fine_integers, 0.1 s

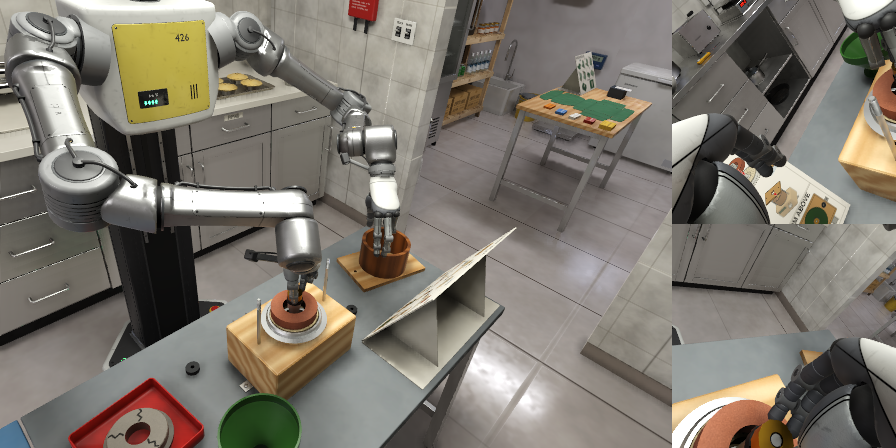R 602 -1 214, 0 -2 -100, -58 81 -2, 25, tips 15 29 134, 26 72 135, 7 69 135, -11 44 66. L 619 238 264, 0 -1 -100, -82 57 0, 104, tips 9 10 133, 26 -113 135, 7 -113 135, -11 -43 72. Base. Camera 1096 -489 865, -53 64 -56, 72 68 10
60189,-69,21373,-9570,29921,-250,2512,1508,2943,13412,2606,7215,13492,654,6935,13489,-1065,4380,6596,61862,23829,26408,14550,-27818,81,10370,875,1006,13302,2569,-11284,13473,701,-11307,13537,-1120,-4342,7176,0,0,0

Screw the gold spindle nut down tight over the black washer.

59893,-231,21372,-2379,31325,-89,1009,1685,5116,12741,2455,6276,13228,648,6005,13117,-1065,4481,6297,61822,23846,26416,14561,-27829,55,10370,833,1078,13300,2553,-11321,13476,704,-11298,13541,-1122,-4340,7167,-16,-9,-3
